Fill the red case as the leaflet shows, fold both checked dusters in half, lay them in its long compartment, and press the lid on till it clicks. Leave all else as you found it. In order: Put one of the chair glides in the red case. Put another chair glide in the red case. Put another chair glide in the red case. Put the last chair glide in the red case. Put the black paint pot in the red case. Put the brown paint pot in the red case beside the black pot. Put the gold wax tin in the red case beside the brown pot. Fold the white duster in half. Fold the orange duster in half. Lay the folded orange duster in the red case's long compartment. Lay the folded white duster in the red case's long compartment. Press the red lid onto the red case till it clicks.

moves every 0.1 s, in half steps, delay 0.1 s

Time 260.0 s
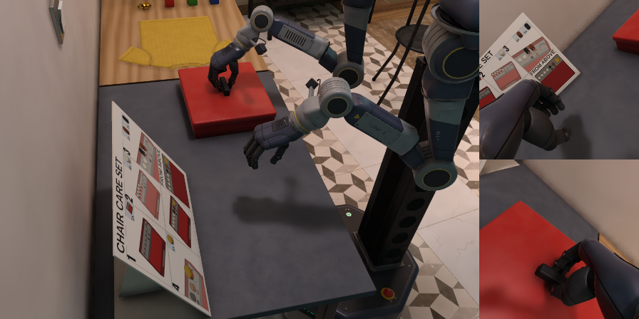C543 R493694542499600501403499477013t515530624i523558626m506559625r490543556l478542551e586674538 L520681446489599500599511500030t515476624i521431625m504431626r487430622l473428609e616673435

R504534501
hold
R504536501
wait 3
R504526501t501510497i500496498m500496498
R504518501t500501500i500499500m500499500
R504516501t500498500i500501500m500501500
R504514501t500497500i500503500m500503500
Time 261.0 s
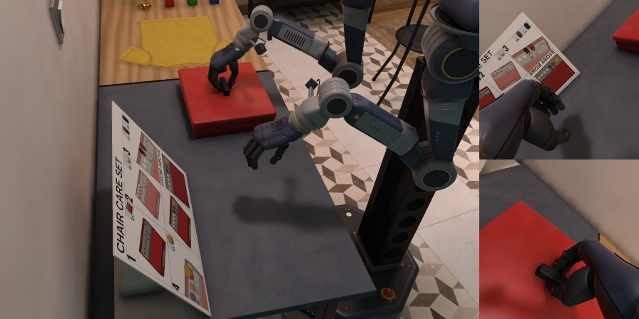C543 R493694542500600501403500477014t515530624i523558625m506559625r490543556l478542551e586675538 L519681446489599500599511500030t515476624i521431625m504431626r487430622l473428609e615674435

R504514501t500496500i500505500m500504500
R504512501t500492500i500512500m500510500r500499502l500499501
R504508501t500481500i501520500m500520500r500499504l501498504
R502502500t501477500i500525500m500524499l500499503
R502488500t501478500i500524499m499521499r500499506l501498505
